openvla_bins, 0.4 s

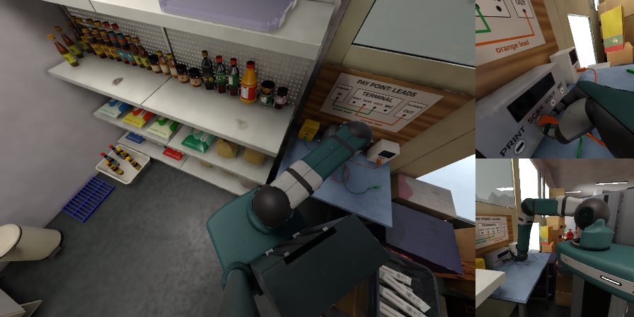R 619 -57 989, 19 -49 85, 98 19 -11, 6, tips 17 31 124, 16 59 126, 6 45 62. Base. Camera 867, 0 -51 -86

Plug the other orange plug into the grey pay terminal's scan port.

127 127 128 128 128 127 0 127 125 129 128 130 129 128 128 130 128 128 128
